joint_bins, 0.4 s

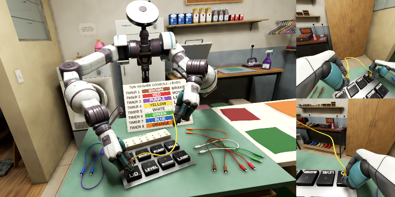R joints 96 40 -96 71 83 -27 45, 918 -172 57, 2 48 -88, 100 -1 1, 0, tips 24 44 153, 24 70 154, 9 55 78. L joints 70 22 -34 88 45 -73 45, 868 34 214, 0 -50 -87, -100 0 0, 0, tips 21 -44 153, 24 -70 154, 9 -56 79. Torso joints 509. Base. Camera 1442 -127 536, -93 8 -35, 11 99 -7

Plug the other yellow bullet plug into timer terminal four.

130 128 124 128 130 130 128 0 128 128 128 128 128 128 128 128 128 147 149 90 128 150 150 149 0 128 128 128 128 128 128 128 128 128 128 128 128 128
